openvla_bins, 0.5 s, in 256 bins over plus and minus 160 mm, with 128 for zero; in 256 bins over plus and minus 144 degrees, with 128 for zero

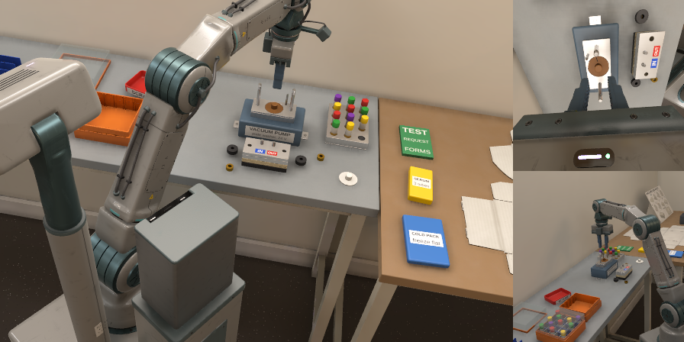R 53 -220 1319, -9 71 70, -14 69 -71, 28. Base. Camera 931, 9 -70 -70

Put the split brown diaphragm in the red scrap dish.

124 158 157 128 128 128 65 128 128 128
